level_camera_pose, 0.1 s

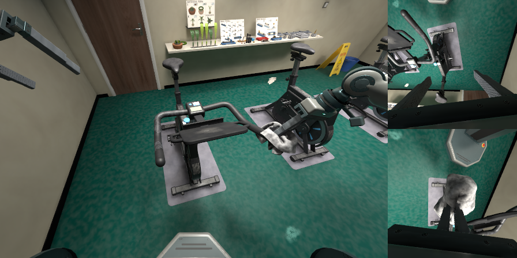R 343 422 371, -38 92 11, -90 -35 -25, 11. L -396 185 374, 12 88 45, -96 22 -18, 128. Base. Head 0 47. Camera 1511, 0 73 68, 100 0 0
R586606343462592511410465475011 L401546343512588545404522482128 B500500500 E500500

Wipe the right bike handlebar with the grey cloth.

R585601341464593511409468475006
